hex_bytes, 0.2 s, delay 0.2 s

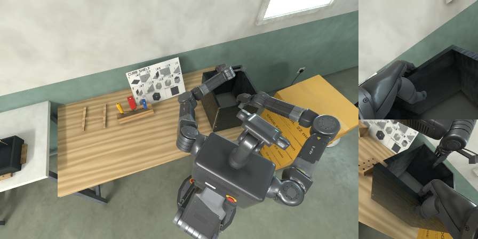R 371 1008 690, 1 100 0, -35 1 94, 8, tips 16 30 125, 21 54 125, 6 53 125, -12 51 122, -27 53 108. L 303 1010 977, 12 97 23, 17 21 -96, 48, tips 15 -16 124, 21 -80 126, 4 -79 126, -13 -79 121, -27 -80 109. Base. Camera 2033, -1 86 51, 100 2 0

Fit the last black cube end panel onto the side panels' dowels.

7F8827801800800800FFF80F80C7F68008008008008008007F78128088008008008018167F9800800800A5A80080080080580D80080B80D7FD800800800800800800800800800
